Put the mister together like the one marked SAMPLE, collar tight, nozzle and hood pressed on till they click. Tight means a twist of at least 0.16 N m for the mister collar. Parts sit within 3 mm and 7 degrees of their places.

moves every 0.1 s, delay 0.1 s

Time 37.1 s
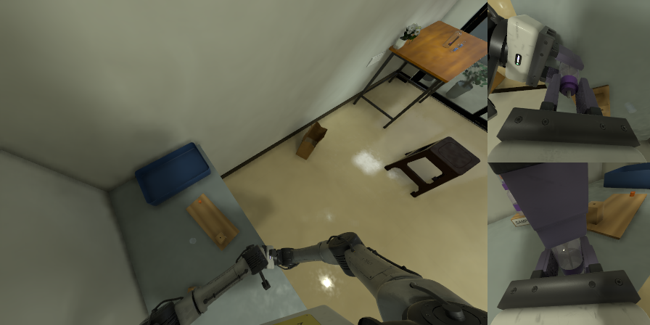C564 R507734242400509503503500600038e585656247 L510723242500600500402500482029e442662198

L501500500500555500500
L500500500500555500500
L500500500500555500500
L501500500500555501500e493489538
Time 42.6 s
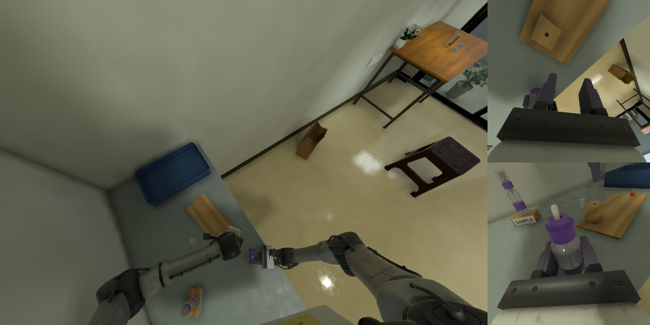C564 R507734242400509503503500600038e586656247 L487716265501596527523473594040e415651218

L483504517506451484500
L483504517506452483500
L483505517505452481500
L483505518505452480500
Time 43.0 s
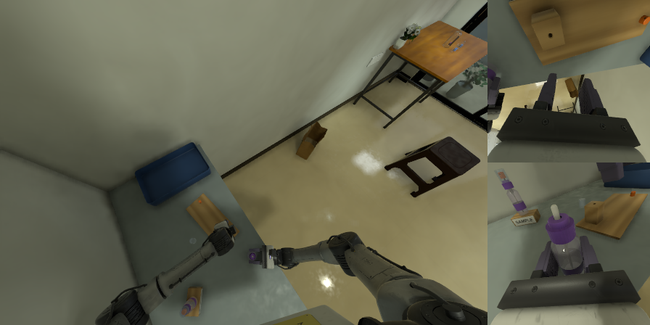C564 R507734242400509503503500600038e585656247 L479718272501594535450470581040e418655205

L483504518505453480500e517507478
L483504518505454479500
L483504518505454478500
L483505517505454477500
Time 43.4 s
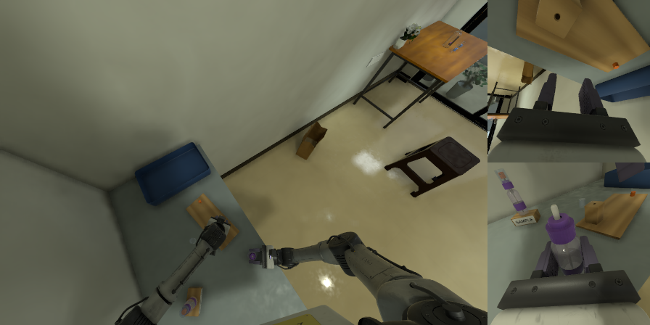C564 R507734242400509503503500600038e585656247 L472720280502590543404489527040e425659195

L483504517505454476500
L483504518505455475500
L483504518505456474500
L483504518505456473500e534503499
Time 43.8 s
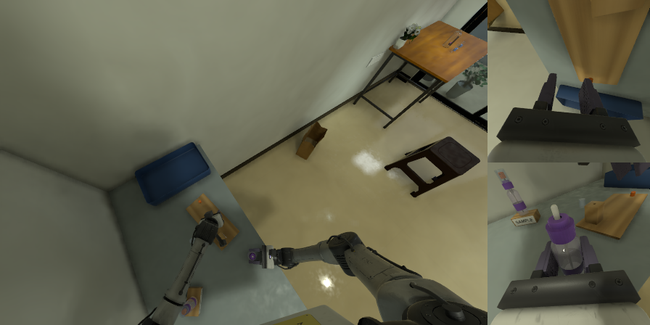C564 R507734242400509503503500600038e585656247 L464722287502587550410523462040e438661189

L483504518505457472500e534502503
L484503519505457471500e534500508
L484504518504458471500
L483504518504458470500
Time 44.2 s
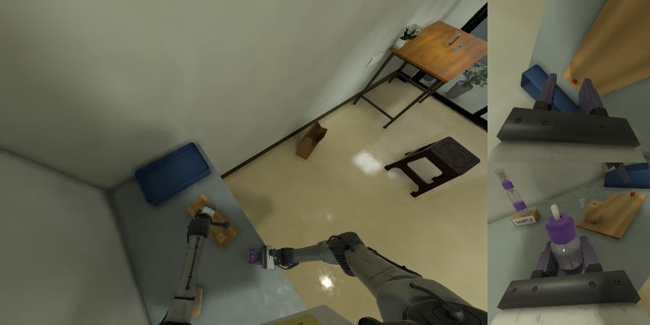C564 R507734242400509503503500600038e585656247 L456724295503582557465554423040e452662190

L483504518505459469500
L484505517505460468500
L484506517504461468500e515497523
L483506517504461467500e504498522
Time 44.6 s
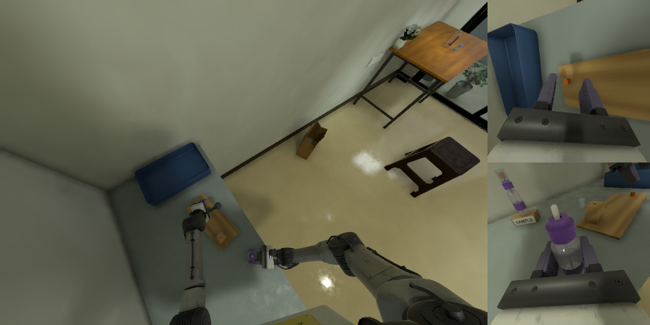C564 R507734242400509503503500600038e585656247 L449726302503577564539558428040e464661198

L482507517504462466500e496499520
L484509516504463465500e493498521
L485508515503467468500e492498519
L488506512503473474500e495498517
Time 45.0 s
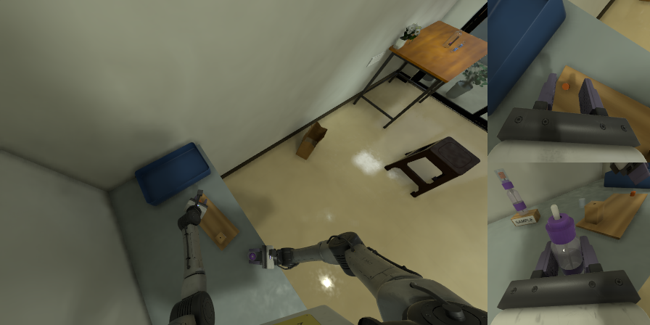C564 R507734242400509503503500600038e586656247 L442729309503572570591526469040e464660207

L492505508502482482500
L497502503501492492500
hold
hold
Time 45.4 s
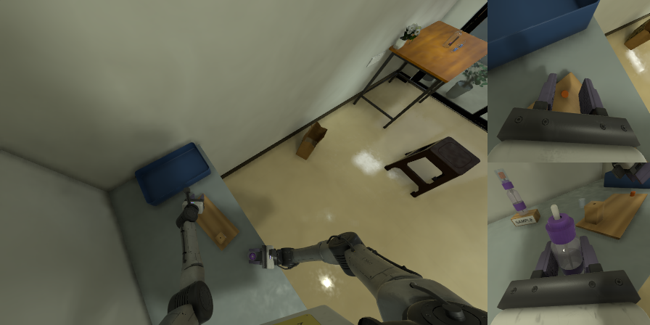C564 R507734242400509503503500600038e585656247 L439731313503569573600500496040e462659212

hold
L500513499500500500492
L501524499
L500525498
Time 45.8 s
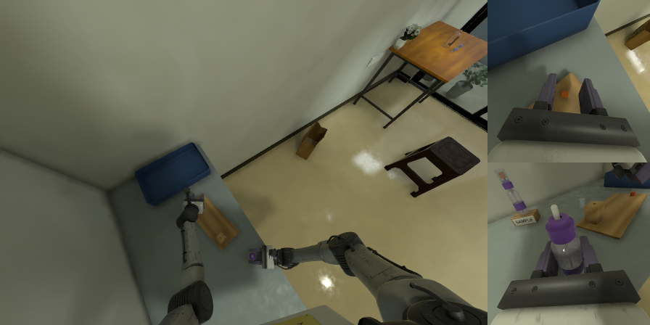C564 R507734242400509503503500600038e585656247 L439733312503569573600500496040e461659213

L499519499
L499511499
hold
hold
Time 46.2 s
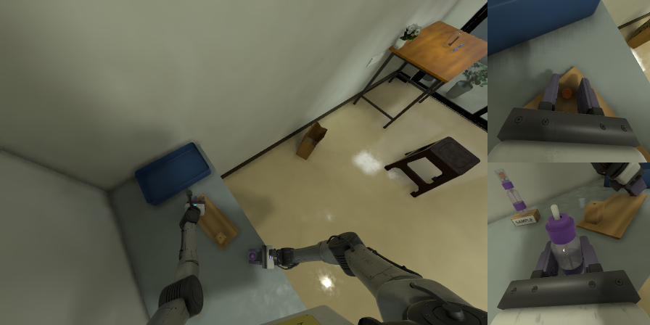C564 R507734242400509503503500600038e585656247 L438741312502569573600500497032e455659217

L501500500500500500468
hold
hold
hold
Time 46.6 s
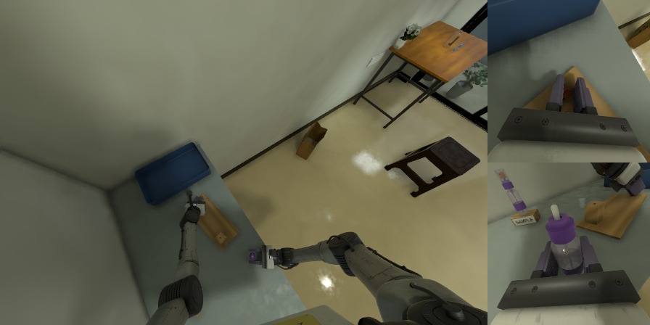C564 R507734242400509503503500600038e585656247 L439741312503569573600500496016e455659217

hold
hold
L502485499499502500500
L505470496499504500500
L514466486498507501500
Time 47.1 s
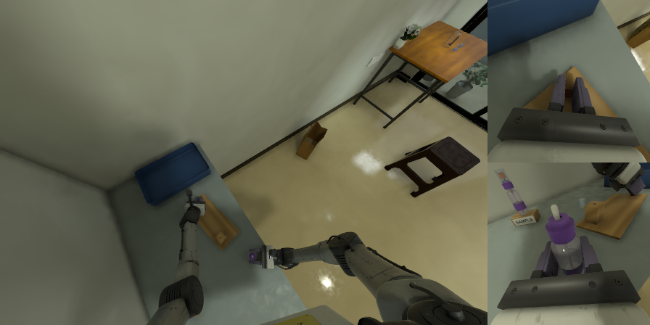C564 R507734242400509503503500600038e586656247 L439739312503569572600500495015e457659215

L524469476497510501500e520504461
L534476469497512501500e511504455
L538483465498513500500e509501456
L541487463498513500500e512498459
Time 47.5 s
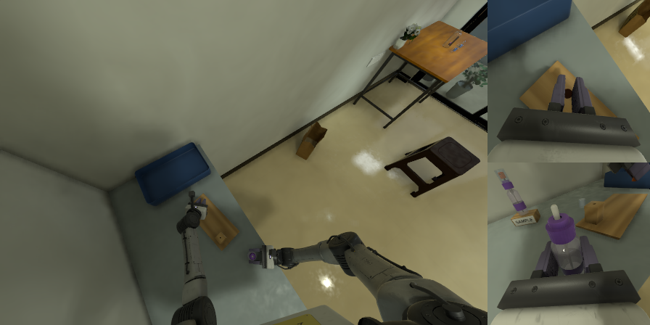C564 R507734242400509503503500600038e586656247 L448726303511572569598501483015e466660200

L542488463498513500500
L541488464499514500500e503497460
L540487464499514499500e494497460
L539487463499514499500e495495462
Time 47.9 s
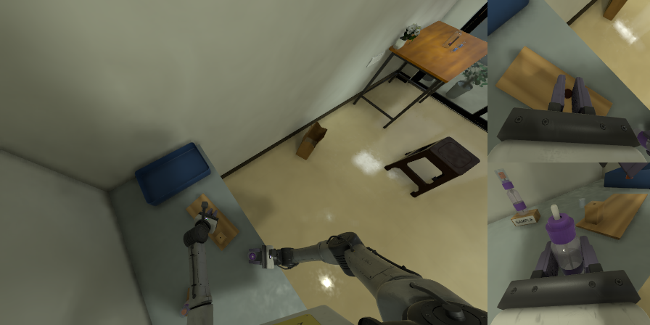C564 R507734242400509503503500600038e585656247 L465721288523574564594501465015e471659184

L541487463500514499500e501493465
L542487463501513498500e503491466
L540487463501513498500e502491468
L539487463501513499500e501490470
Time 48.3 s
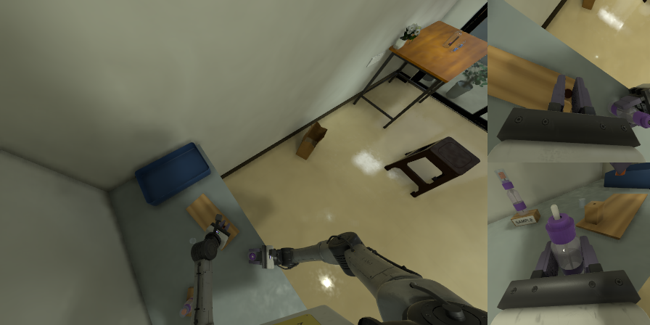C564 R507734242400509503503500600038e585656247 L481715273536573558585500447015e471656168

L540487464501513498500
L540487464502513498500
L538488465502513498500
L534494468502511498500
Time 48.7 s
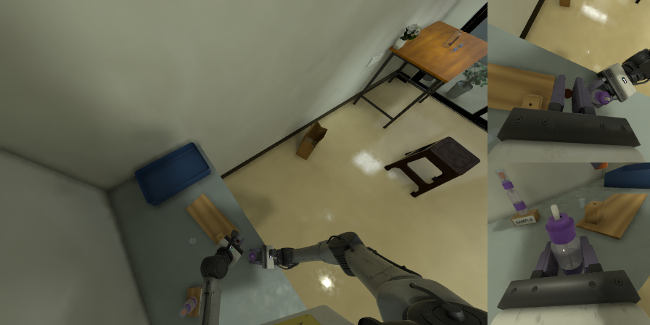C564 R507734242400509503503500600038e585656247 L498709258547571551574500432015e472652156

L528502474502508498500
L522509480501505499500
L516512485501503499500
L509509491
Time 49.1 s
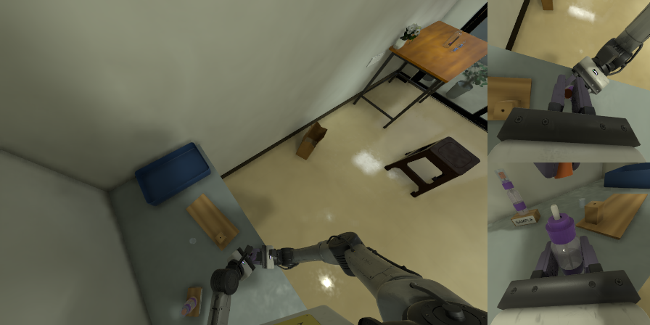C564 R507734242400509503503500600038e585656247 L510709246555569547565500424015e472648149

hold
hold
L500500500
hold
L501503500
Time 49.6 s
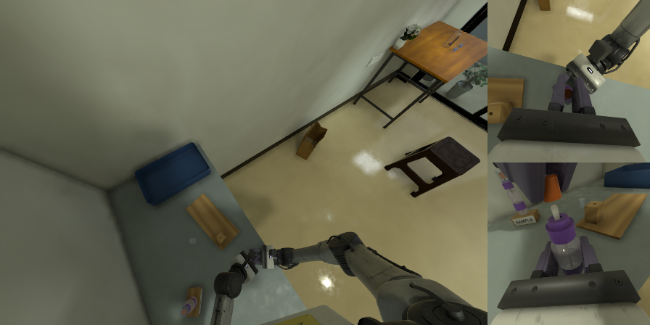C564 R507734242400509503503500600038e585656247 L513711244556569547564500423015e471648148

L502506500
L502507500
L501508500
L501509500
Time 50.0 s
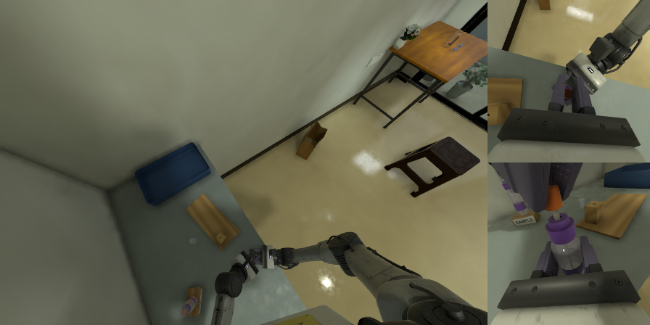C564 R507734242400508503503500600038e585656247 L513713244556569547564500423015e471648149

L500510500
hold
hold
L501502500
L501498500
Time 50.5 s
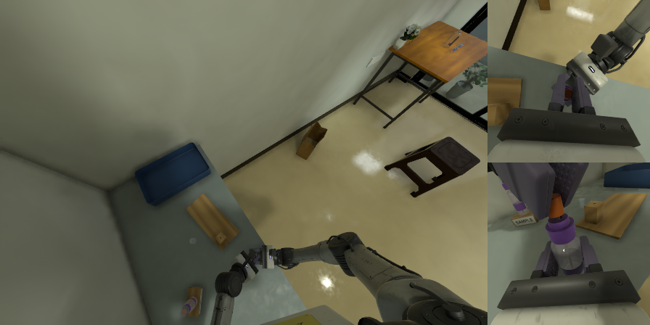C564 R507734242400509503503501600038e585656247 L513715244556568547564500423015e471649150

Le498501500
hold
L500498501
hold
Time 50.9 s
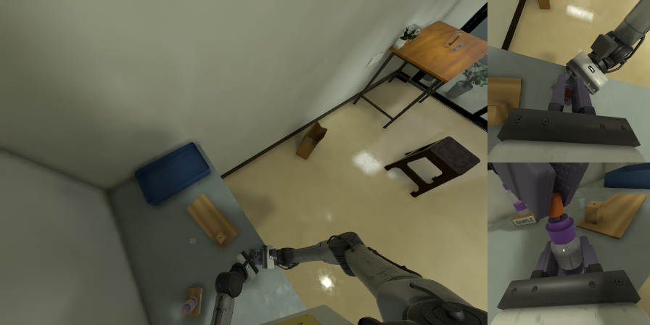C564 R507734242400508503503500600038e586656247 L513714244556569547564500423015e470649149

L501499500500500500517
hold
hold
hold
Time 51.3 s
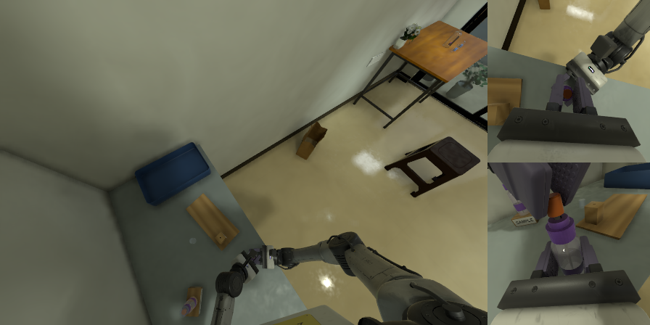C564 R507734242400509503503500600038e586656247 L513714244556569547564500423023e471649149

L499500500
hold
L499498500
L500486500
L497474501499498500513
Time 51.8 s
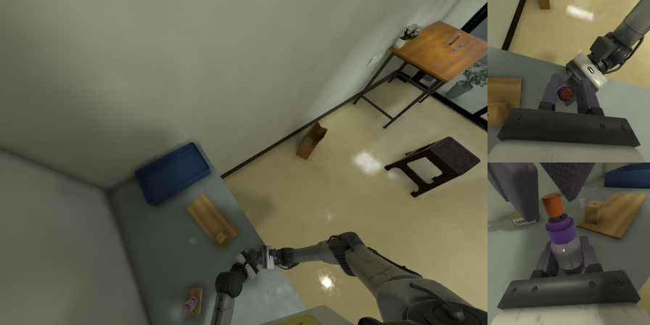C564 R507734242400509503503500600038e586656247 L513713244556569547564500423032e471649149

L483476504497492501500
L466487508495487503500
L455501510494485503500
L451511512495484503500
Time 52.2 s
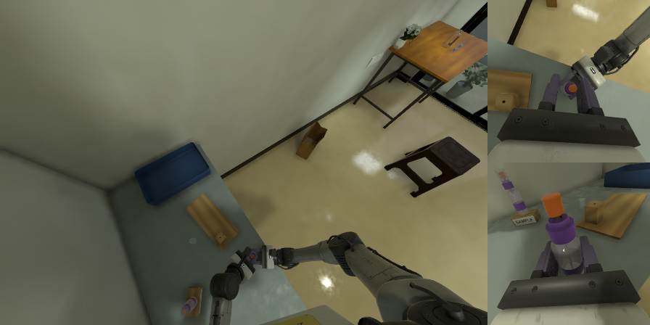C564 R507734242400509503503500600038e586656247 L506705245550572549571499430032e476645146

L449516513496483503500e499505508
L448517513496482503500e498506510
L447517512497482502500
L448516512498482502500
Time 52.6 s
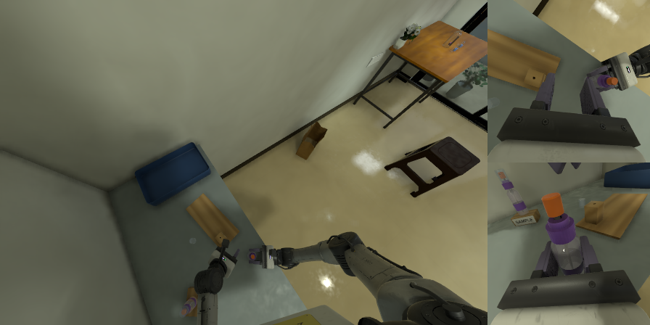C564 R507734242400509503503500600038e586656247 L485711251534577554586497450045e476647149

L449516511499482502500
L449516512499482502500
L449517512500482502500
L449517512501482501500e494510519
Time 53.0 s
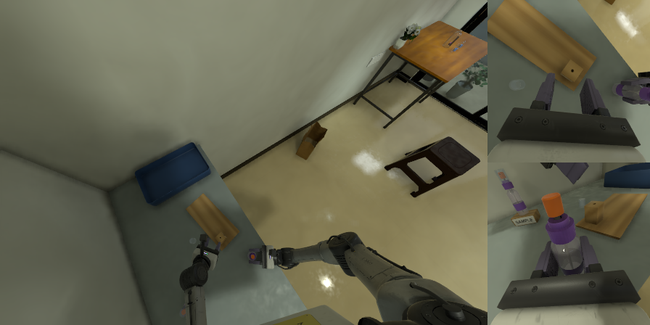C564 R507734242400509503503500600038e585656247 L463717255518579559596498474045e476650155

L450519511502482501500e491510520
L452520510502482501500e491510521
L461519509502485501500
L471516506502489501500
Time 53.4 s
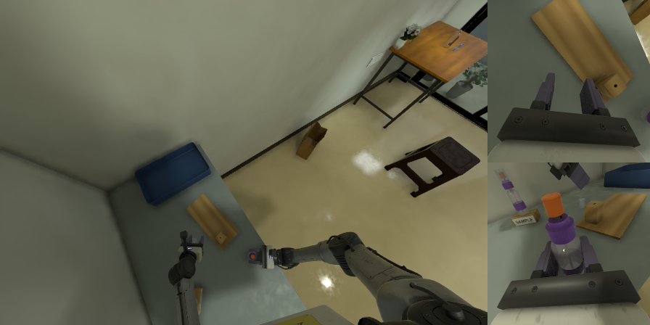C564 R507734242400509503503500600038e585656247 L442725260501577563600499500045e472655164

L484509503501494501500
hold
L500500500
L500500500500500500500
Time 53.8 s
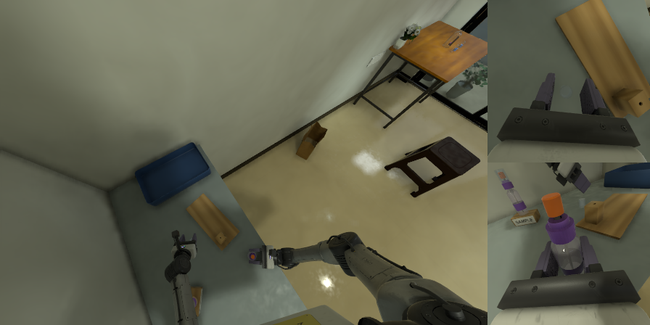C564 R507734242400509503503500600038e585656247 L434730262494576565600500510045e471656168

L500500500
L500502500
L501512499
L501521499
L501523500
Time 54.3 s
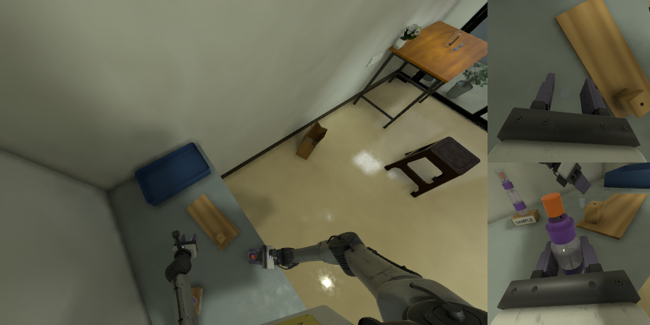C564 R507734242400509503503500600038e585656247 L434732262494576565600500510045e470657168

L500519500
L500516500
L500514499
L500508500
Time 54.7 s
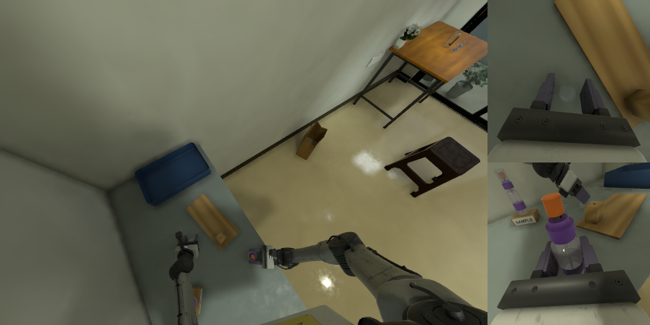C564 R507734242400509503503500600038e585656247 L434740262494576565600500510045e466658171

hold
L500500500
L500500500500500500460
L500500500500500500460
L500500500500500500460
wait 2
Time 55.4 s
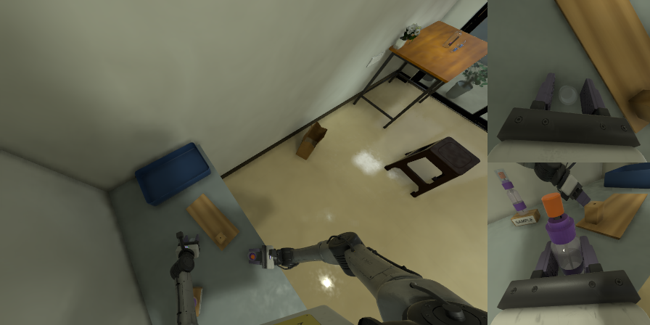C564 R507734242400509503503500600038e585656247 L434742262494576565600500510044e464659172

L500500500500500500465
hold
hold
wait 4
L503484499499502500500
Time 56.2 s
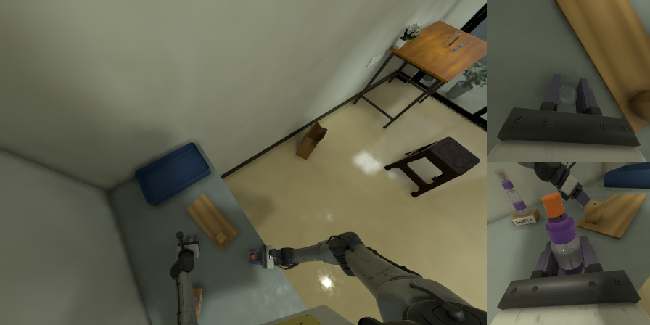C564 R507734242400509503503500600038e585656247 L434742262494576565600500510028e464659172

L507468498498505500500e513494485
L521462495497510501500
L535465492497515501500
L547471490496518500500
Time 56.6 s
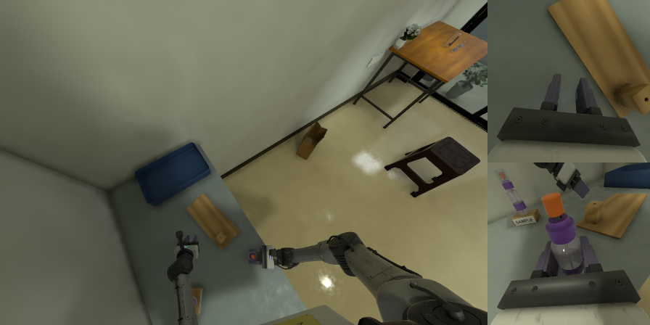C564 R507734242400509503503500600038e585656247 L438732261498578563600501502028e469656167

L552477489496519500500
L554480489497520500500e507490480
L553481488498520499500e503491481
L553480488499520499500e503491482
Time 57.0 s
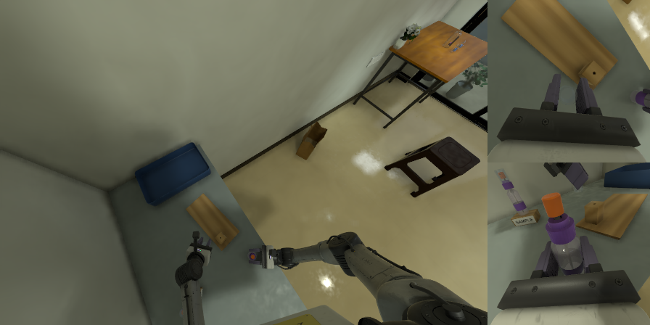C564 R507734242400509503503500600038e585656247 L459721256513581557597501476028e475652158

L554480489500519499500e504492485
L554480488501519498500
L553480488501520498500
L552479488502520498500
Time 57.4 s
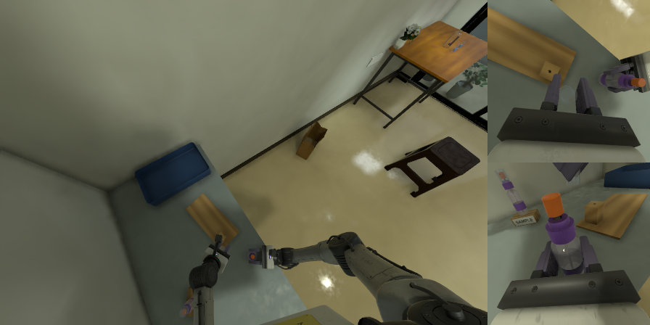C564 R507734242400509503503500600038e585656247 L481713252529581551587500450028e477648151

L552480489503519497500
L548488489503516497500e499497495
L541496491503512498500e491502498
L533506493502508498500e486506502
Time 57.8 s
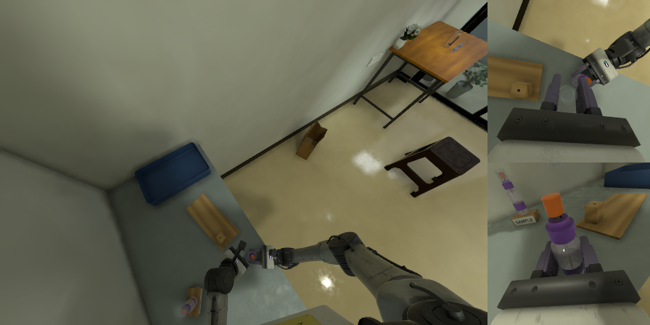C564 R507734242400509503503500600038e585656247 L503705247544578544570500429028e478646148

L524512494501505499500e490506504
L513509497501503499500e497503503
Le500500501
L500500500
